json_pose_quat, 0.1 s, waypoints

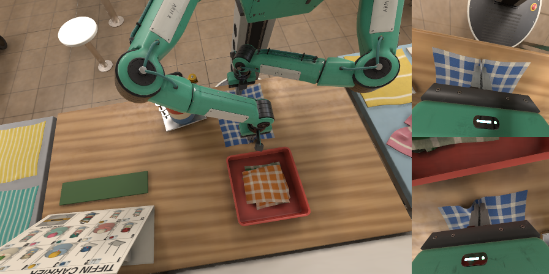R 461 -147 17, 0 -1 -100, 0 -100 1, 2. L 232 -146 18, -1 0 -100, 0 100 0, 2. Base. Camera 717 -327 763, -36 -1 -93, 15 99 -6
{"right": {"position": [0.461, -0.147, 0.017], "rotation": [0.003, 1.000, -0.001, 0.001], "gripper": 0.002}, "left": {"position": [0.232, -0.146, 0.018], "rotation": [0.004, 0.000, -1.000, -0.001], "gripper": 0.002}, "base": [0.000, 0.000, 0.000]}

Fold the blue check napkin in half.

{"right": {"position": [0.462, -0.146, 0.078], "rotation": [-0.001, 1.000, 0.001, -0.001], "gripper": 0.000}, "left": {"position": [0.233, -0.147, 0.079], "rotation": [0.002, 0.000, -1.000, 0.002], "gripper": 0.000}, "base": [0.000, 0.001, 0.000]}
